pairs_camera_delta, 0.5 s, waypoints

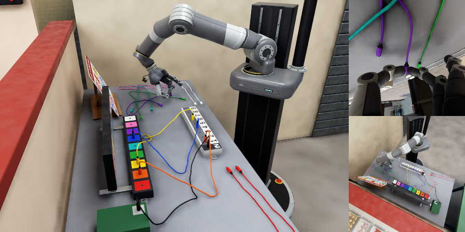R -28 -123 1648, 51 76 40, 39 -62 68, 4, tips 0 -16 159, 30 101 173, 0 12 161, -30 100 174. Base. Camera 1535, -1 -88 -48

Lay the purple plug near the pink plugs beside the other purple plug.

position x=+2 y=+33 z=+16 rotation rx=-0.2 ry=+1.9 rz=-1.5 grip=-4 thumb thumb_x=+0 thumb_y=+11 thumb_z=-8 index index_x=+0 index_y=-9 index_z=+4 middle middle_x=+0 middle_y=-17 middle_z=-11 ring ring_x=+0 ring_y=-8 ring_z=+4 | base forward=+0 left=+0 turn_left=+0.0
